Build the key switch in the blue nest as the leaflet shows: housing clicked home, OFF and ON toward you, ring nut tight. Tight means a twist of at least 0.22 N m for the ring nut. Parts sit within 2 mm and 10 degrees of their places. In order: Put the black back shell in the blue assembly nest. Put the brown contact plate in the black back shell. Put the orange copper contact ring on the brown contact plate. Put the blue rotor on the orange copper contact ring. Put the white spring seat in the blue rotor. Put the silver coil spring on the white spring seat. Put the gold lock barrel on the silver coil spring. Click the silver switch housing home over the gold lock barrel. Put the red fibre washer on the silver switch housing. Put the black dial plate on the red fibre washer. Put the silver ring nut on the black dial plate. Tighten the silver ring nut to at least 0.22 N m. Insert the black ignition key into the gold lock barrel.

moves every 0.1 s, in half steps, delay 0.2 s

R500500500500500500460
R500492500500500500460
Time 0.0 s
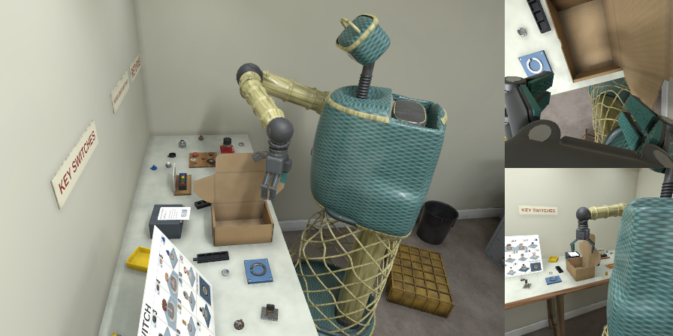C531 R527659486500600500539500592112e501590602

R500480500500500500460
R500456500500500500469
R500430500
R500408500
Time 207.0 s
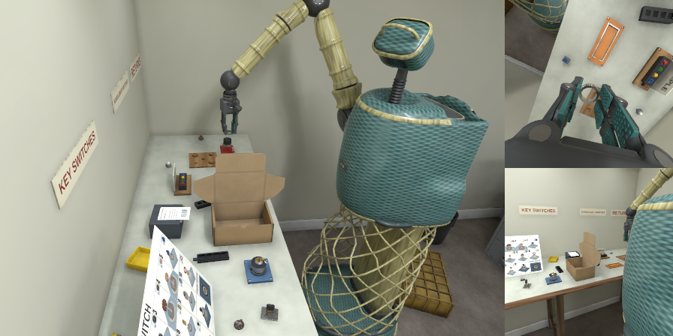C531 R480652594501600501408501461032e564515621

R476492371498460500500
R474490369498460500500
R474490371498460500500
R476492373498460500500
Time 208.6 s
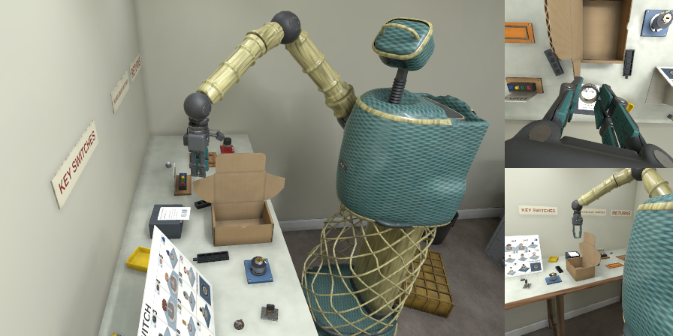C531 R460645490500600501490501400032e531536571

R495498473500494502500
R499500488
hold
hold
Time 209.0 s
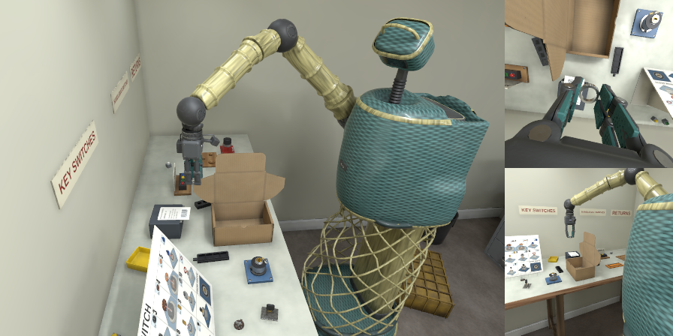C531 R457644478500600500500500400032e529542563

R500498500
hold
Re489508515
Re475520530
Re473522532
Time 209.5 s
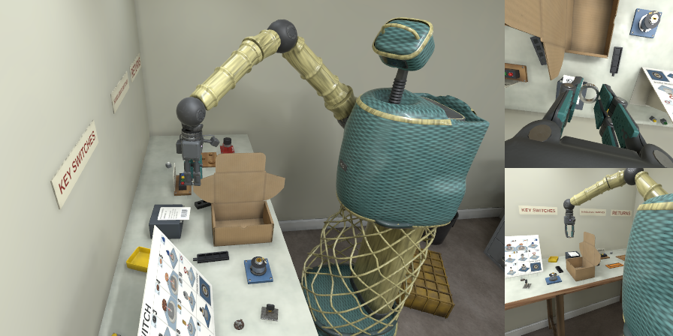C531 R457644477500600500500500400032e528542564

hold
hold
hold
hold
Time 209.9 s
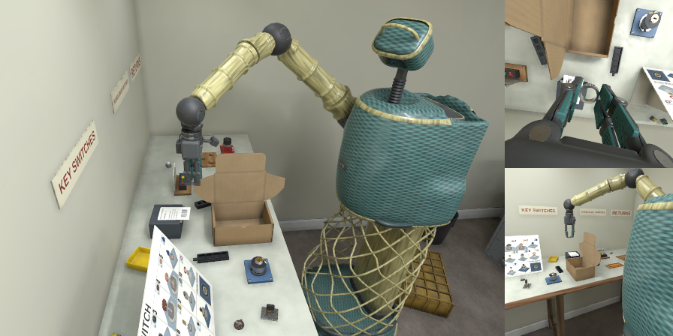C531 R457644477500600500499500400032e524545568

hold
R509506495500496500500
R519512486500492500500
R539524474500488500500
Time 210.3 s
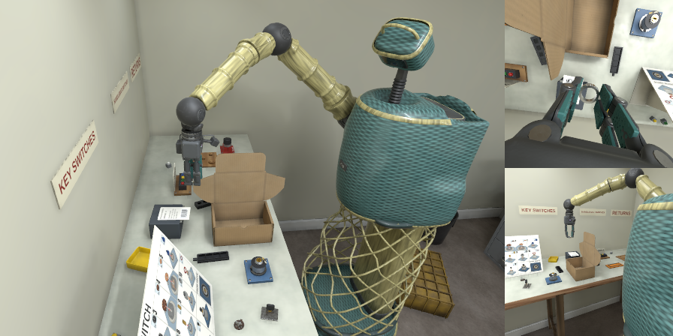C531 R458644477500600500501500400032e524545568

R556536463500482500500
R573548451500472500500
R586554442500466500500
R590560436500462500500
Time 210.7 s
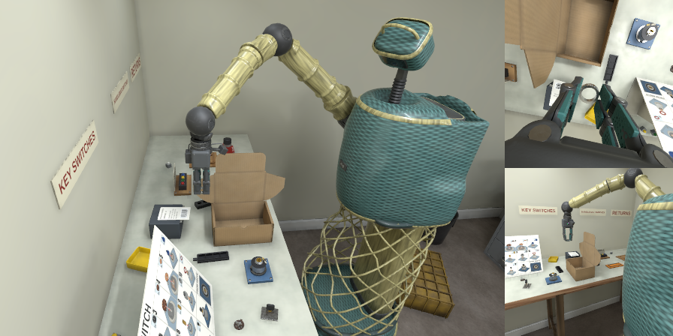C531 R469651469500600500514500401032e525546563

R592560436498458498500
R592560438498458498500
R592560438500458500500
R592560436500460500500
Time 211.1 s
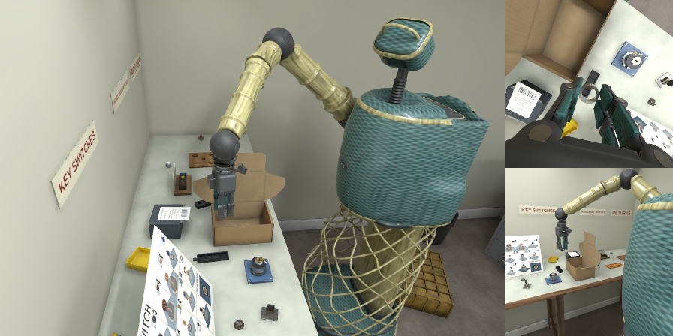C531 R486663457500600500540500408032e525548557

R590562438500462500500
R582562445498466500500
R566560456498472500500
R545554468498478498500
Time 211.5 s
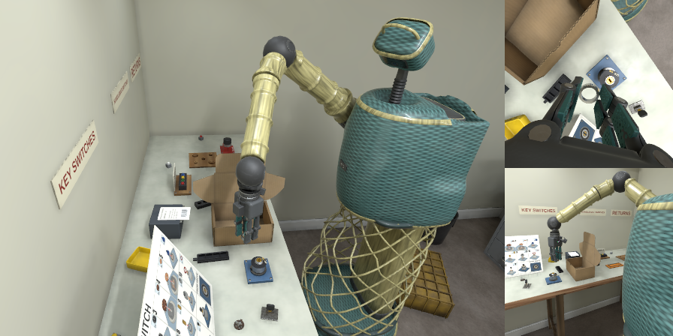C531 R507678443499600500567501426032e526555541

R528548481500484498500
R513538491
R504526498
R500512502
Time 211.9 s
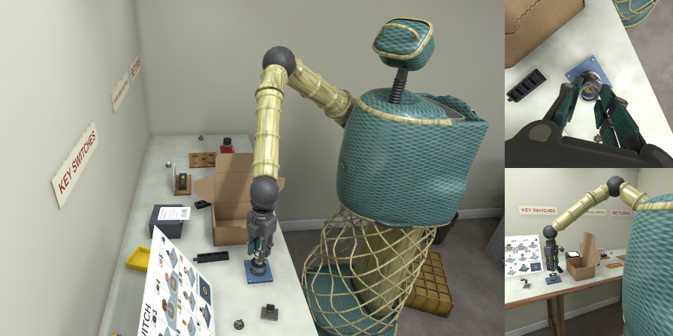C531 R514689438500600500575500434032e526561535

R500504502
hold
hold
hold
R502500502
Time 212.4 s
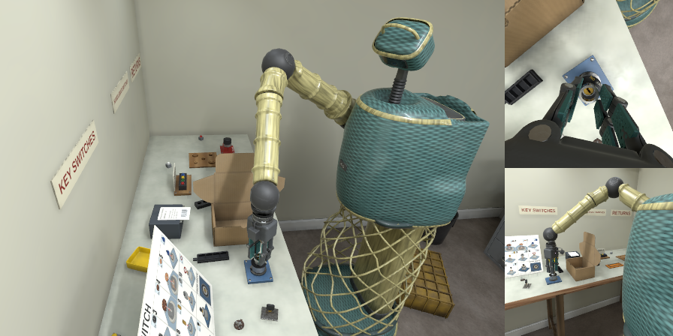C531 R514690438500600500575500434032e525562534

R502504502
R500508502
R500510502
R500510500
R502508500
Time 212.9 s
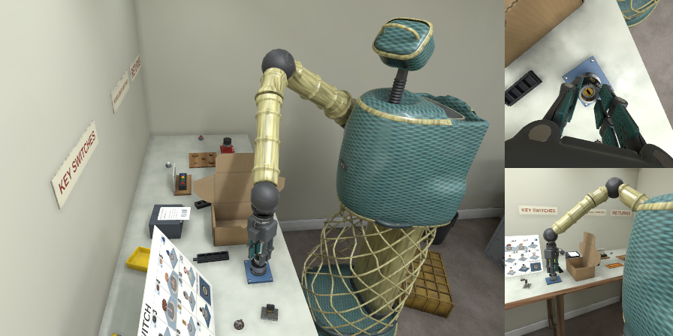C531 R514691438500600500575500434032e525562534

R502506500
R500506500
hold
hold
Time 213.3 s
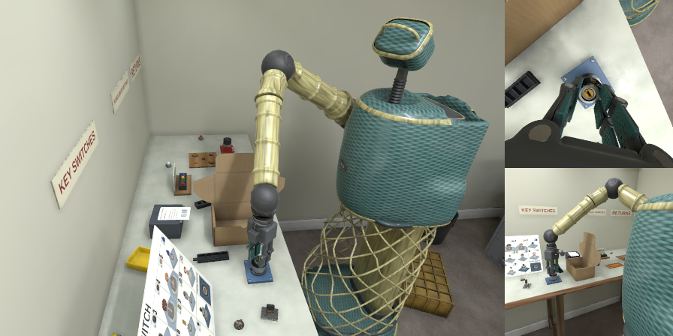C531 R514693438500600500575500434032e525563533

R500504500
R500506500500506500500
R500508500500544500500
R500508500500584502500
R502508500500598502500e543472466
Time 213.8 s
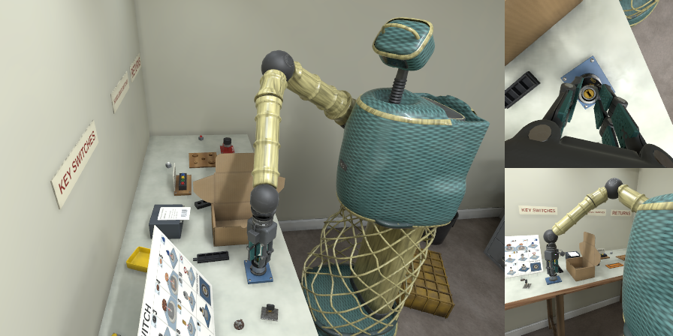C531 R514693438500600500572500430032e526562532

R500508500500596500500e524488480
R500506500500594500500e505500494
R500508500500592500500e505500494
R500508500500592500500e505500492
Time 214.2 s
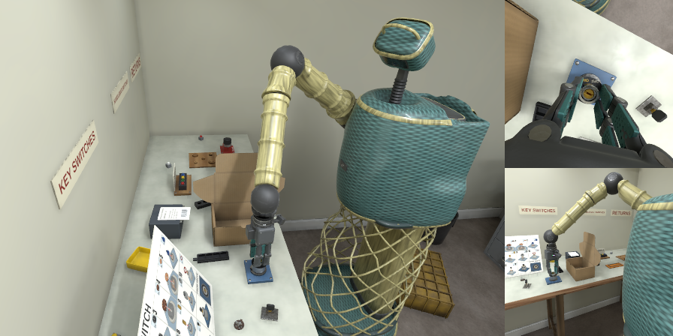C531 R515693438500600500519500402032e532558528

R500508500502592500500e500504496
R500508500502592500500e494506501
R500508500500592500500e500502496
R500508502500592500500e502500496
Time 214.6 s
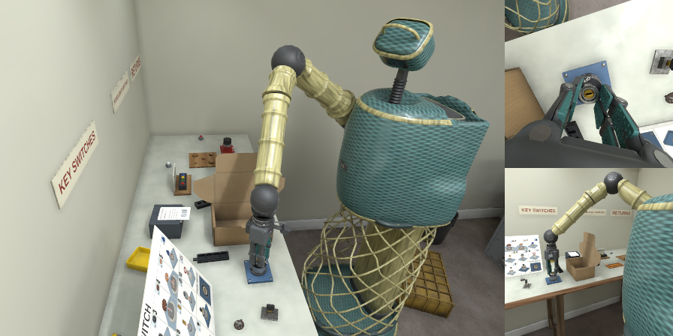C531 R515693438500600500445500416032e532558528

R500508500500592500500e498504498
R500508500500592500500e494508501
R500508500500592500500e500504496
R500508500500592500500e503502494
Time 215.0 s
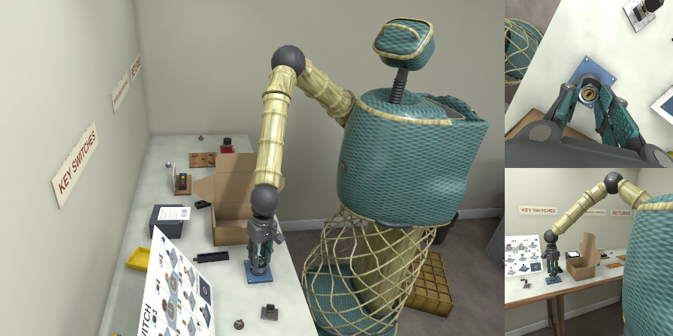C531 R515693438500600500408500461032e533558528

R500508500502592500500e498504498
R500508500500592498500e492508501
R500508500500592498500e492508503
R500508500500592500500e500504498
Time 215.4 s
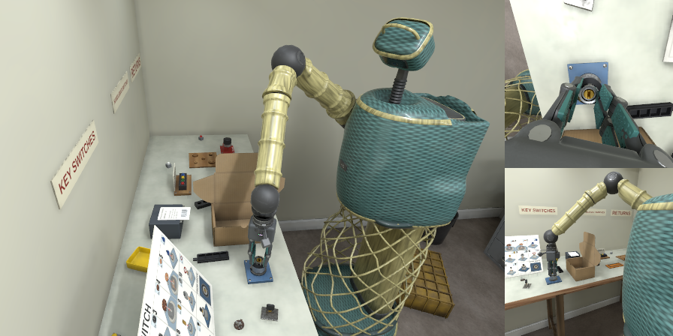C531 R515693438499600500404499527032e533558528

R500508500500592500500e500504496
R500508500500592500500e496506500
R500508500500592498500e500502496
R500508502500592498500e502502496
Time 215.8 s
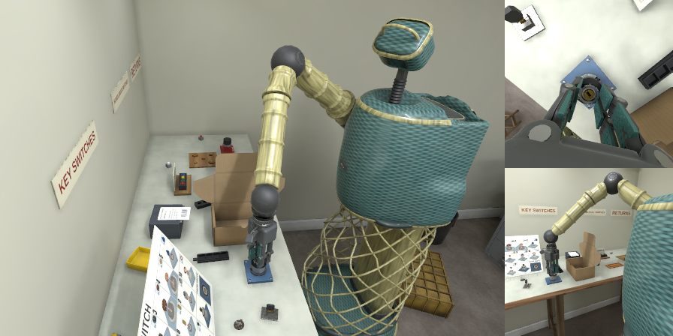C531 R515693438499600500449500586032e532558528

R500508500500594500500e498504500
R500508500500594500500e492508503
R500508502500592500500e490508503
R500508502500592500500e500502498
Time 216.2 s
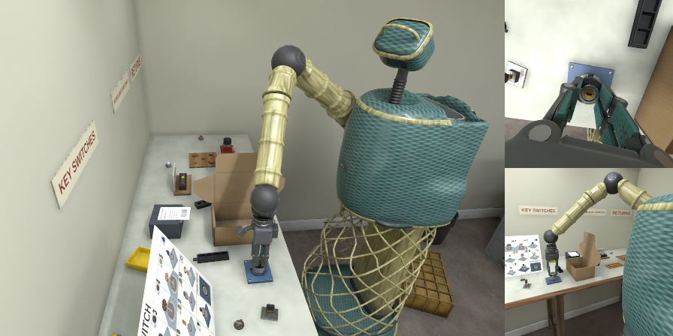C531 R515693438500600500515500599032e532558528

R500508502500592500500e503502494
R500506500500568500500e500502498
R500506500500532500510e492506503
R500504502500508498508
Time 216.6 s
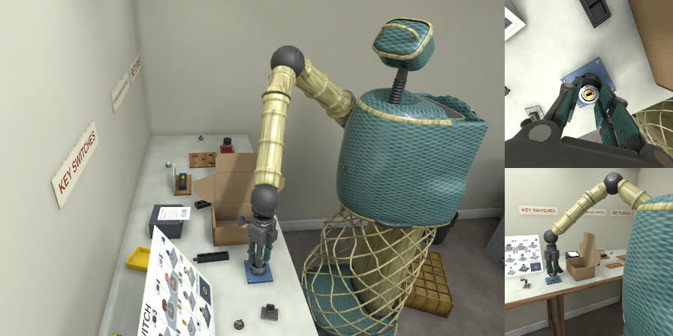C531 R515693438500600500568500574032e532558528

hold
R500504502500500500500
hold
hold
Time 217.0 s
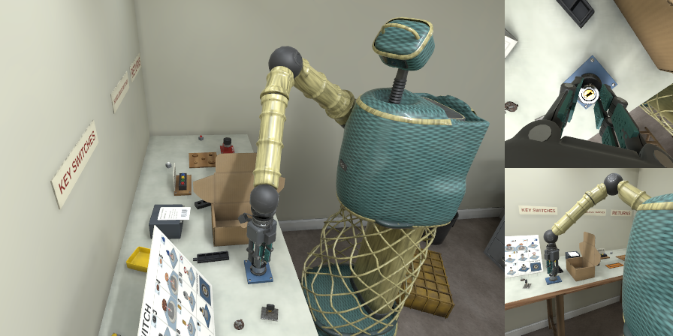C531 R514693438500600500577500564032e531559529

R500502500
R500500500500470500500
R502498500500422500500e461530528
R500498500500392500500
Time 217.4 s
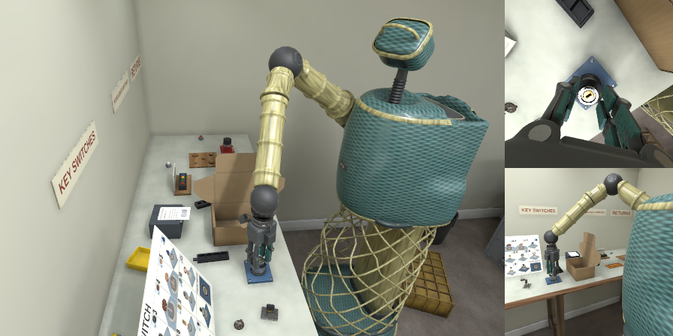C531 R514694438500600500576500565040e530560529

R498500500500384500500e446548539
R500500500500384500500
R502500500500386500500e455550534
R502500500500386500500
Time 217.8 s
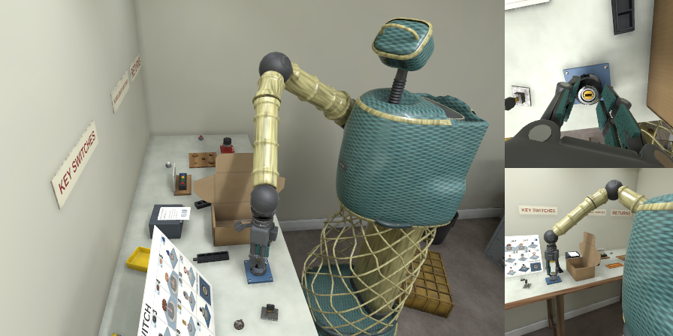C531 R514694439500600500518500598040e522566536

R500500500500388500500e463550527
R500500498500390500500
R500502498500390500500e472544521
R500500500500392500500e474542520
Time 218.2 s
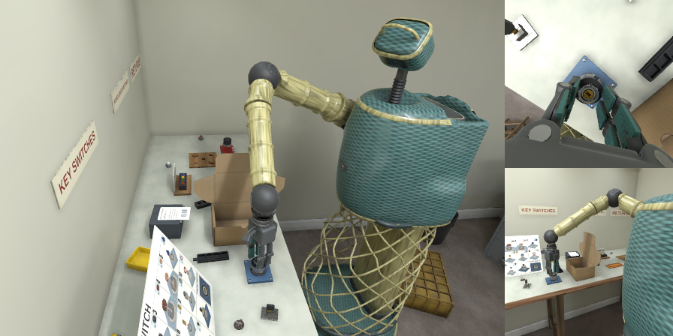C531 R514694439500600500430500572040e511579544

R500500500500392500500e476542520
R500500500500392500500
R502502500500394500500e483536514
R502500500500394500500e483538514
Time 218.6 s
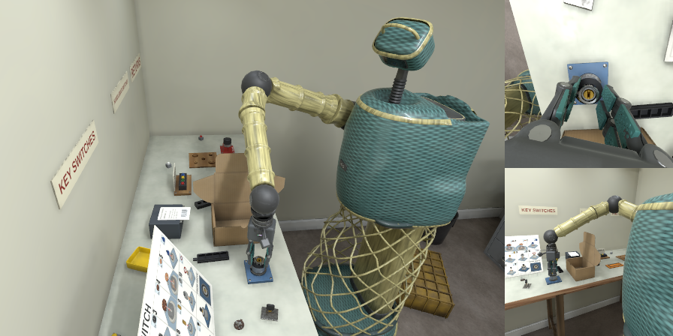C531 R514694438500600500400500499040e507587547

R500500500500392500500
R500500500500392500500e487532513
R500500500500394500500
R500500500500394500500e489530511
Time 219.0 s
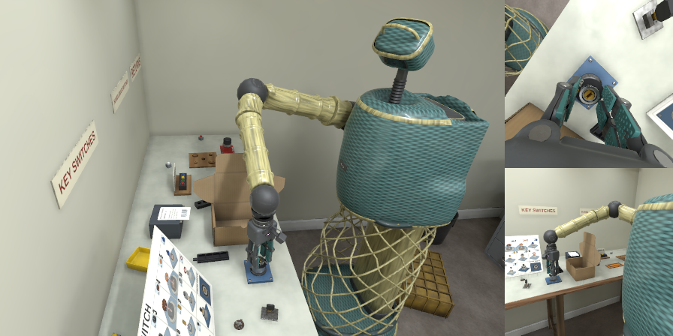C531 R514694439500600500424500435040e504593549

R500500500500394500500
R502500498498394500500e491526509
R502500500500396500500e491528509
R500500500500398500500
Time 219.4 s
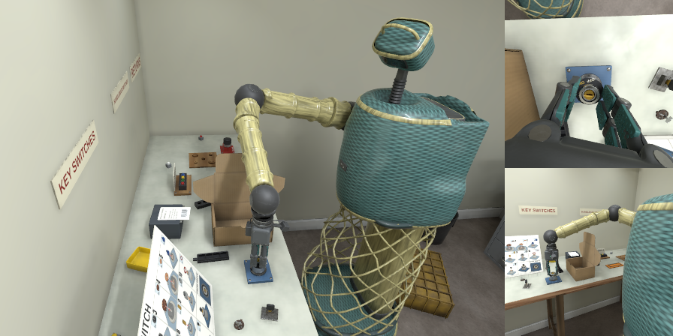C531 R514694439500600500493500400040e502599551

R500500500500398500500e493522505
R500500500500398500500
R500500500500398500500e493524507
R500500500500420500500
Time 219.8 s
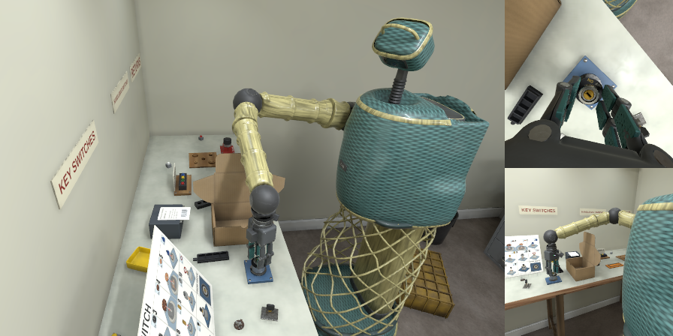C531 R514694439500600500564500423040e500604553

R500500500500460500500
hold
hold
R500500500
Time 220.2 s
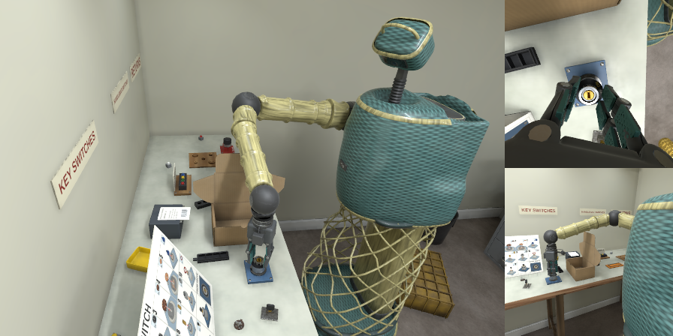C531 R514694438500600500595500469040e499607554

hold
hold
R500500500500500500484
hold
hold
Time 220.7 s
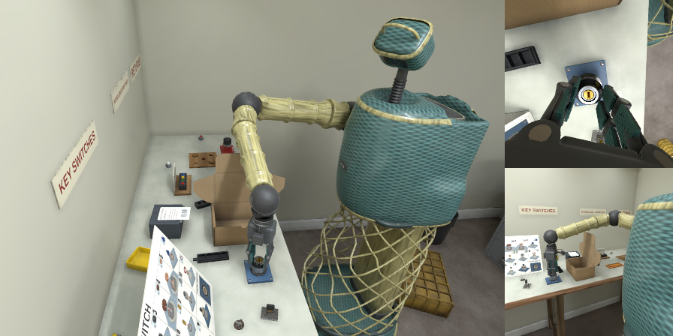C531 R514694438500600500595500469040e499607553

hold
R502500500500522500500
R502502500500564500500e502492498
R500504500500592500490
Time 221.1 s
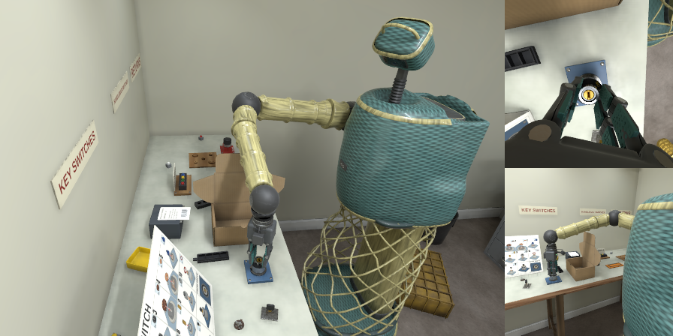C531 R514694438500600500595500467032e499607554

R500504500500602500500e505484494
R500504500500604500500e505484494
R500504500500604500500e507480493
R500504500500602500500e507480493
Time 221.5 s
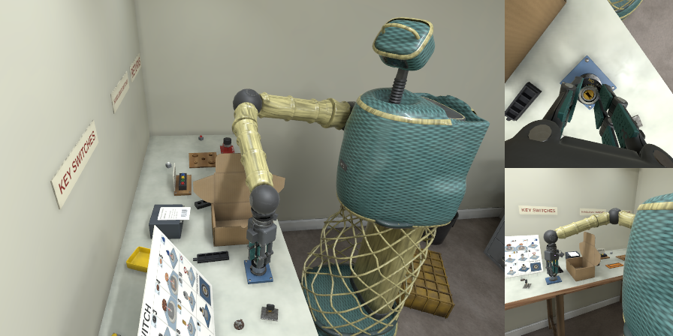C531 R514694438500600500545500411032e500603553

R500504500502602500500
R500504500502602500500e509476491
R502504500500604500500
R502504500500606500500e509476493
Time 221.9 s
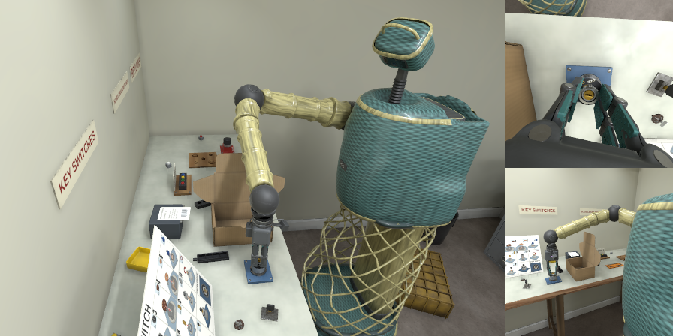C531 R514694438500600500481500402032e502599551

R500504500500608500500
R500504500502608500500e513472487
R500504500502608500500
R500504500500606500500e515468487
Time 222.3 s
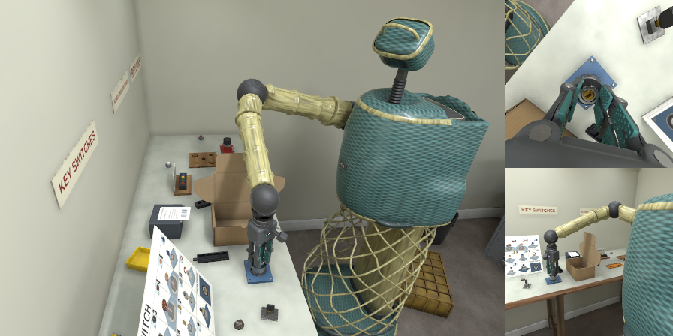C531 R514694438500600500412500453032e505592549

R502504502500606500500
R502504502500608500500e518466484
R502504500500608498500
R500504500500608498500e524464478
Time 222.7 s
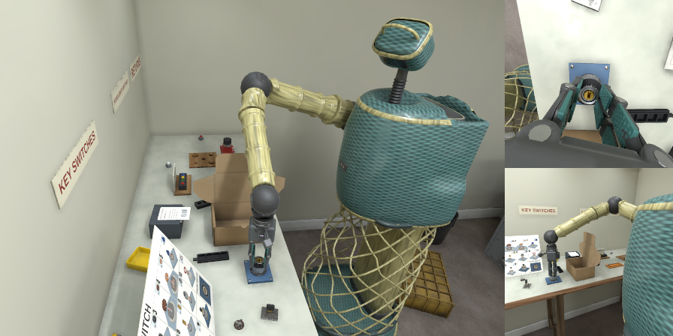C531 R514694438500600499402500521032e507586547

R502504500502610500500e529462475
R502504500502612500500
R502504500500614500500e533458471
R500504500500614500500
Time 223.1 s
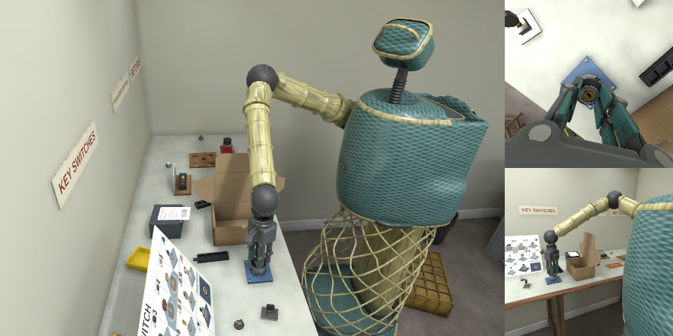C531 R514694438500600500448500585032e512578543

R500504500500616500500e541456466
R500506500500618500500
R502506500500618500500e554454457
R500504500502600500500
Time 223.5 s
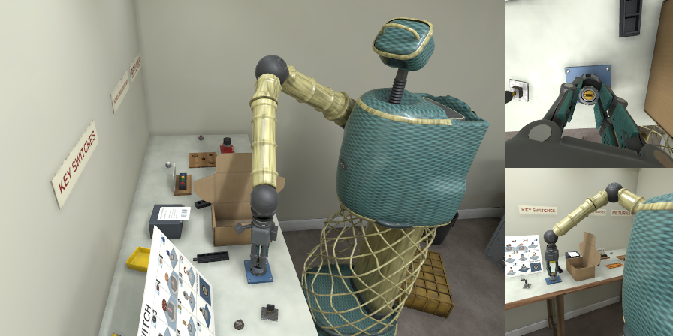C531 R514694438500600500531500595032e520568537

R500504500502554500500
R500502502502516502510
R500502502500502502508
hold
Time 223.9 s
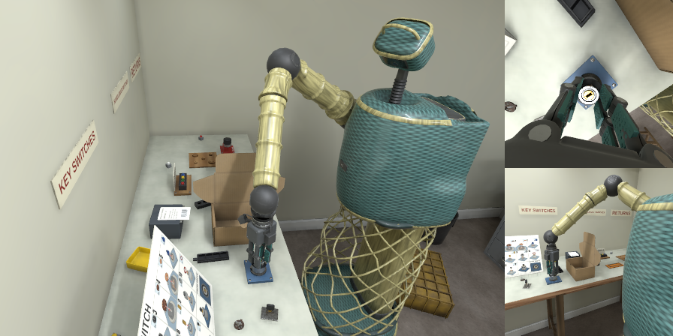C531 R514694438500600500577500563032e530560530

hold
R502500500500482500500e485510509
R502500500500436500500
R500500500500398500500e450542537
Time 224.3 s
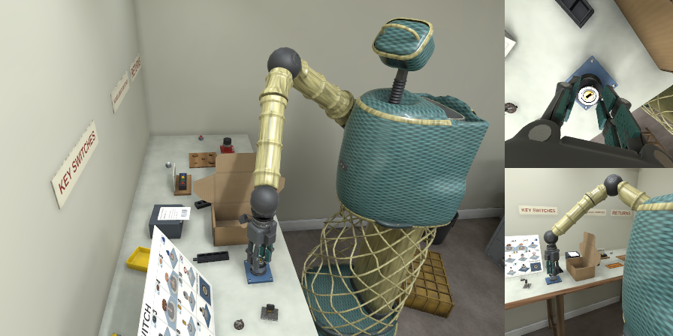C531 R514694438500600500576500564040e530560529

R500500500500384500500
R500498500500384500500e450550537
R500498500502384500500
R500500500500386500500e461550528
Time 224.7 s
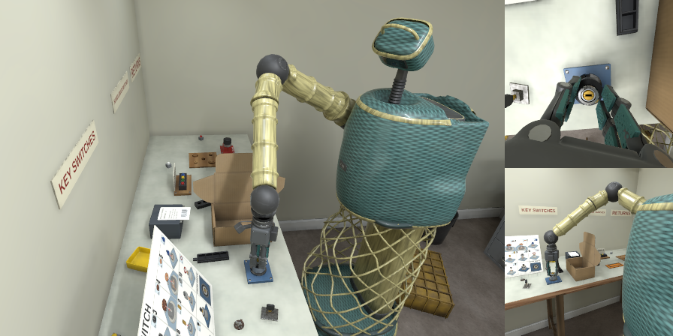C531 R515694439500600500503500600040e518570538

R500502498500388500500e463552527
R500500500500388500500
R502500500500390500500e474540520
R502500500500392500500e476540520
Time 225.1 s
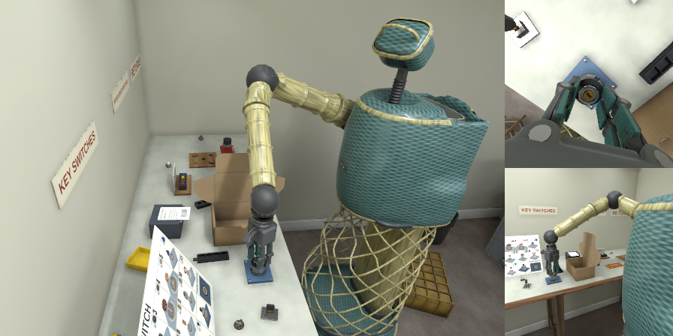C531 R514694438500600500427500569040e511580544

R500500500500394500500e478540518
R500500500500394500500e481538514
R500500500500392500500e483536514
R502500500500392500500e485534513
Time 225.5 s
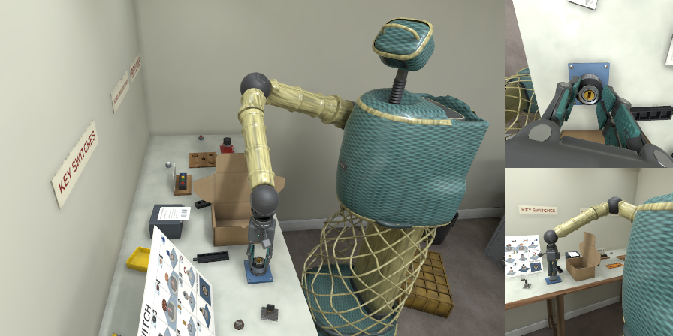C531 R514694439500600500400500496040e506588548

R502500500500394500500e487532511
R500500498500392500500e487534509
R500500500500392500500
R500500500500396500500e491524509
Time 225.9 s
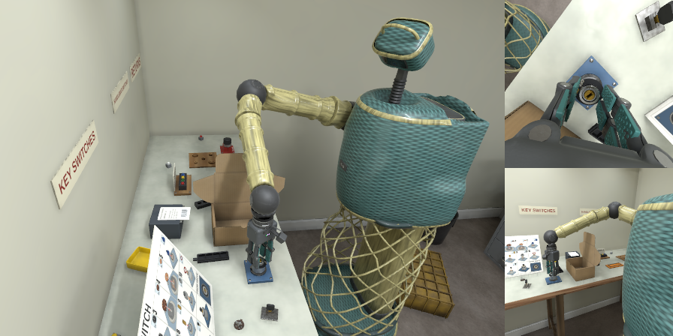C531 R515694439500600500426500432040e504594550

R500500500500398500500e491526509
R500500500500398500500e491528507
R500500500500398500500e491528509
R502500498500396500500
